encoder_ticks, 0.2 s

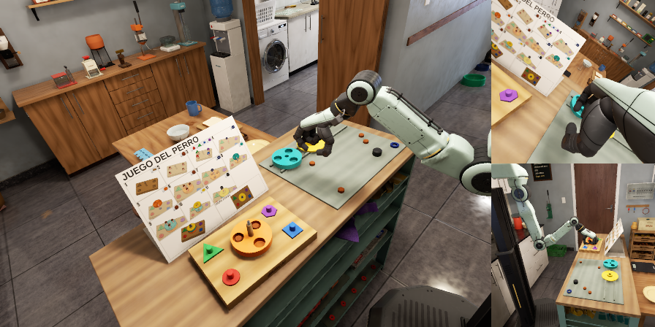R joints 7 4 123 -4 -90 13, 568 -52 1066, 3 8 -100, 94 -34 0, 16, tips 22 32 128, 23 81 131, 8 52 89, -14 48 80. Torso joints 809. Base. Camera 388 665 1590, 42 -69 -59, -89 -43 -13
2130,2092,3444,2003,1029,2195,16,22,32,128,23,81,131,8,52,89,-14,48,80,809,0,0,2048

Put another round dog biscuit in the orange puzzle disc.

2233,2061,3444,2054,1062,2125,16,22,31,129,23,81,131,8,52,90,-14,48,80,809,0,0,2048
